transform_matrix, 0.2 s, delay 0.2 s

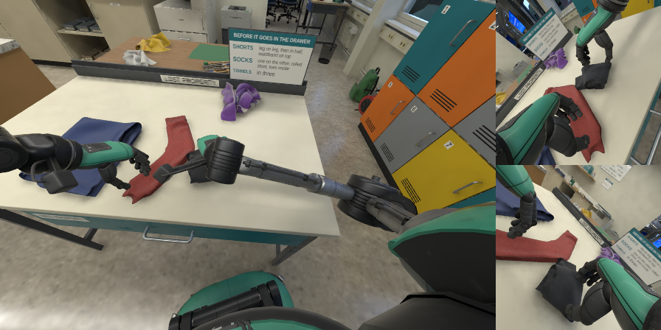R 475 -27 844, 20 1 -98, 98 8 20, 51, tips 15 14 124, 21 79 126, 4 79 125, -13 80 122, -28 82 109. L 469 166 852, 0 0 -100, -66 75 0, 36, tips 15 -21 124, 21 -72 125, 4 -73 125, -13 -73 121, -28 -74 109. Base. Head -17 41. Camera 162 -25 1227, 58 -22 -79, -29 -96 6
right matrix: -0.077 0.978 0.196 0.475 0.997 0.076 0.011 -0.027 -0.005 0.196 -0.981 0.844; gripper: 0.051; thumb: 0.015 0.014 0.124; index: 0.021 0.079 0.126; middle: 0.004 0.079 0.125; ring: -0.013 0.080 0.122; little: -0.028 0.082 0.109
left matrix: -0.750 -0.662 -0.003 0.469 -0.662 0.750 -0.004 0.166 0.005 -0.001 -1.000 0.852; gripper: 0.036; thumb: 0.015 -0.021 0.124; index: 0.021 -0.072 0.125; middle: 0.004 -0.073 0.125; ring: -0.013 -0.073 0.121; little: -0.028 -0.074 0.109
base: 0.000 0.000 0.000
head: -0.300 0.720

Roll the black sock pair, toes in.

right matrix: -0.077 0.986 0.151 0.479 0.997 0.076 0.009 -0.016 -0.002 0.151 -0.989 0.835
left index: 0.021 -0.072 0.126; little: -0.028 -0.075 0.109
